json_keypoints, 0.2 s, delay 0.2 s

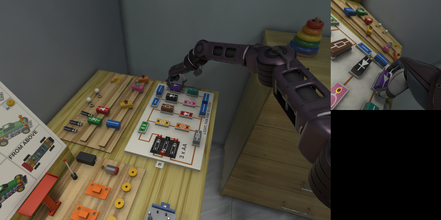R 351 -676 43, 0 0 -100, 98 -19 0, 27, tips 13 12 105, 13 65 105, 6 38 52, -8 34 48, -18 34 44. Base. Camera 333 8 568, 6 -71 -70, -99 -10 2
{"arm": {"points": [350.9, -675.6, 162.8, 328.3, -671.5, 42.7, 374.5, -680.6, 42.9], "thumb": [12.5, 11.7, 104.5], "index": [12.6, 65.2, 105.2], "middle": [5.5, 37.6, 52.5], "ring": [-8.1, 34.2, 47.9], "little": [-18.1, 34.0, 43.6]}, "base": [0.0, 0.0, 0.000]}

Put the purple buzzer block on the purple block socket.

{"arm": {"points": [350.9, -675.5, 157.5, 335.5, -672.9, 37.4, 367.1, -679.1, 37.6], "thumb": [13.9, 24.2, 103.3], "index": [13.8, 52.4, 103.3], "middle": [5.5, 37.7, 52.4], "ring": [-8.2, 34.3, 47.7], "little": [-17.9, 34.0, 43.6]}}
